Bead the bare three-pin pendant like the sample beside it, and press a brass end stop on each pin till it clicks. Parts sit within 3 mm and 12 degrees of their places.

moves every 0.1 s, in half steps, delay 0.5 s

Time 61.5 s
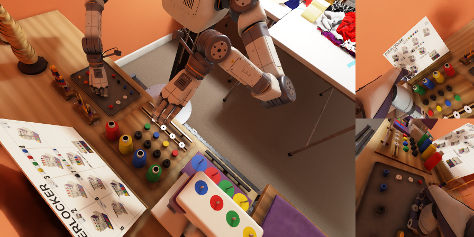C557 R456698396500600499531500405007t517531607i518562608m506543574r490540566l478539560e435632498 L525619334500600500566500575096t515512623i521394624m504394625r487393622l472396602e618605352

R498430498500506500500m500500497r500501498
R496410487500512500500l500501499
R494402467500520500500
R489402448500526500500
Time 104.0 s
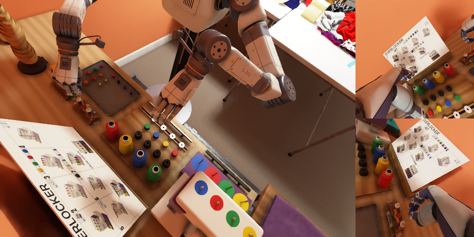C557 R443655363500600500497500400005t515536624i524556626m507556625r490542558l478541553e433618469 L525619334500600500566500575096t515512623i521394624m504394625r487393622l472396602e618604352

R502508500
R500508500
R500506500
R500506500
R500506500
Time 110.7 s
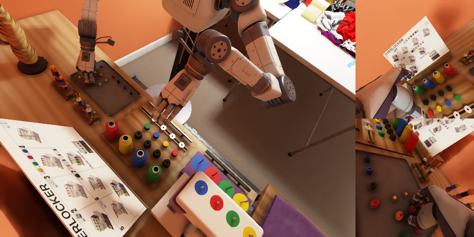C557 R439693412500600500497500400027t515526624i523568625m507568625r490540566l478539559e432625516 L525619334500600500566500575096t515512623i521394624m504394625r487393622l472396602e618604352

Rt500503499i500499499m500499499
Rt501508498i500498499m499498499r500500498l501500499
Rt501509497m499498498r500500497l501500497
Ri499496499m500496498
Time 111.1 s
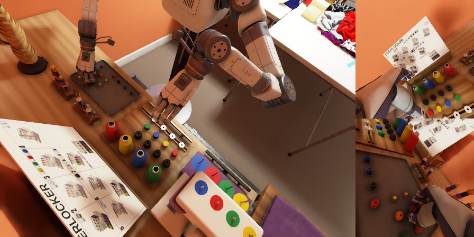C557 R439693412500600500497500400016t516531624i523563625m507563625r490540566l478539559e432625516 L525619334500600500566500575096t515512623i521394624m504394625r487393622l472396602e618604352

R500492500r500500497l501500497
R500480500t501506499i499495499r500500497
R500454498l500500498
R501426494r499500497l500500498
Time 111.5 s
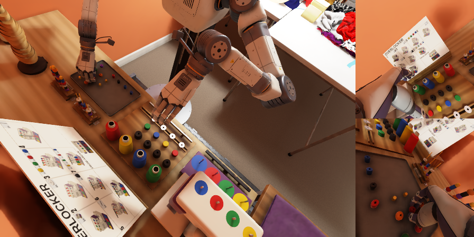C557 R439693412500600500497500400013t515532625i524560625m506560625r490540565l479539559e432625516 L525619334500600500566500575096t515512623i521394624m504394625r487393622l472396602e618604352

R504408474
R509408447
R515414419m500497499r500501499l500501499
R517422405
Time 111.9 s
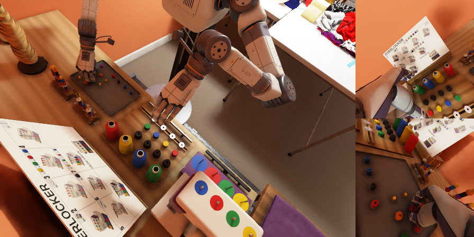C557 R439691412500600500497500400011t515534624i524561626m507559625r491540561l480539556e431624516 L525619334500600500566500575096t515512623i521394624m504394625r487393622l472396602e618604352

R515426403
R515428403t502507498r500501499l500501499
R505434402
R486448399
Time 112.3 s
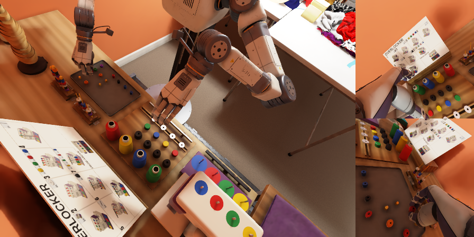C557 R440675407500600500497500400011t515533625i524560626m507559625r490540559l479539554e428621513 L525619334500600500566500575096t515512623i521394624m504394625r487393622l472396602e618604352

R470480411
R463524432
R469552459
R482552483
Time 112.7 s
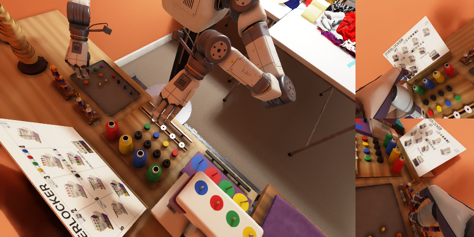C557 R443660389500600500497500400011t515533625i524560626m507559625r490541558l478540553e427620494 L525620334500600500566500575096t515512623i521394624m504394625r487393622l472396602e618604352

R494536497e504508501
hold
hold
hold
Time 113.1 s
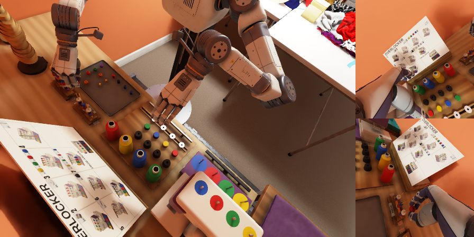C557 R439656371501600500497500400011t516534624i524560626m507559625r490541557l478541552e430618476 L525620334500600500566500575096t515512623i521394624m504394625r487393622l472396602e618604352

R498502502
R498506502
R498508502i499495498m500498500r500501500
R500508500
